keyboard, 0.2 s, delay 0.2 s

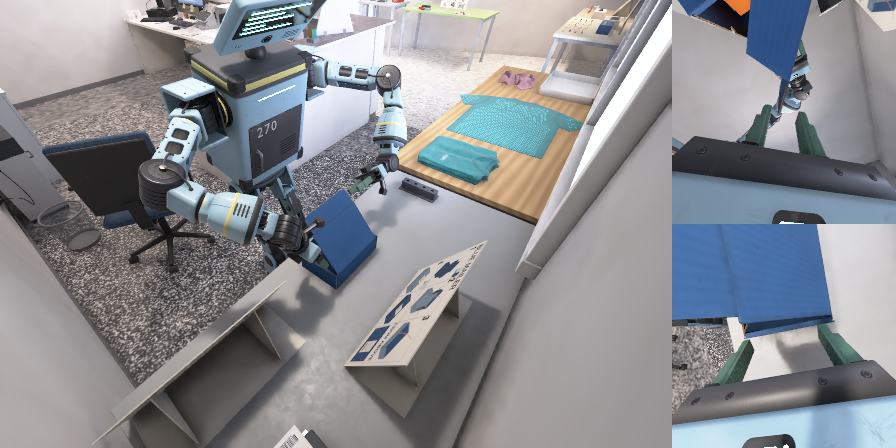R -77 740 606, 25 91 33, 78 1 -62, 90. L 64 651 841, -62 -1 -78, 60 -65 -47, 35. Base. Camera 860, 0 70 72, 100 1 0

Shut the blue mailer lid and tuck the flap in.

R> d1 f6 w2 L> a2 f1 s3
